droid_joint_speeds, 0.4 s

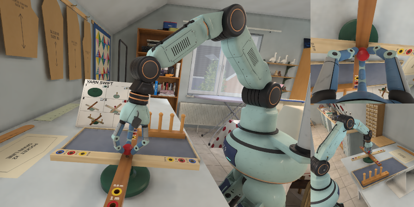R joints -30 37 84 -4 44 49, 522 303 962, 13 8 -99, 95 -29 10, 24, tips 0 -19 145, 18 11 145, -18 10 146. Torso joints 295. Base. Camera 422 728 1212, 6 -97 -22, -99 -8 8

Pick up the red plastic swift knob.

[0.00, 0.03, 0.00, 0.00, -0.03, 0.00, 0.93, 0.000, 0.000, 0.000, 0.000, 0.000, 0.000, 0.000, 0.000, 0.000, 0.000, 0.000, 0.000, 0.000]
